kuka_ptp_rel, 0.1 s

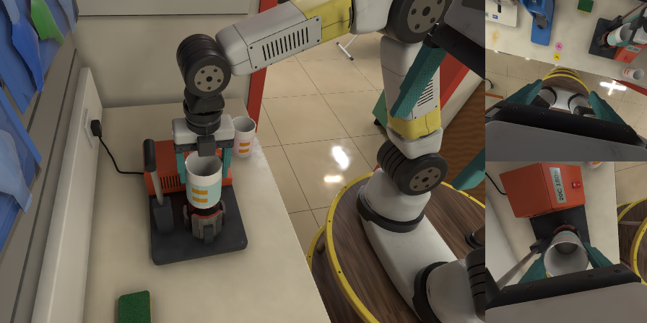R joints 5 19 6 91 -12 70 95, 591 -201 224, 0 0 -100, -100 0 0, 80. L joints -26 -3 11 76 -7 112 35, 354 31 511, 0 0 -100, 0 -100 0, 110. Camera 654 228 739, -22 -64 -73, -97 24 9

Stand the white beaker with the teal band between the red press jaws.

R: PTP_REL {A1 1.73, A2 0.64, A3 2.01, A4 1.27, A5 -0.94, A6 -1.69, A7 0.84}
R: GRIP(75.0)
